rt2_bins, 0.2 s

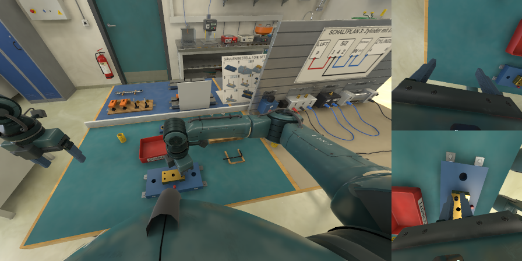R 361 -3 61, 0 -1 -100, -93 -36 0, 17. L 410 369 151, 0 0 -100, 0 -100 0, 95. Base. Head -10 45. Camera 109 -14 521, 70 -12 -71, -17 -99 0

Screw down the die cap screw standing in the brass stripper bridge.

0 128 128 128 128 128 211 216 128 128 128 128 128 128 35 128 128 128 128 128
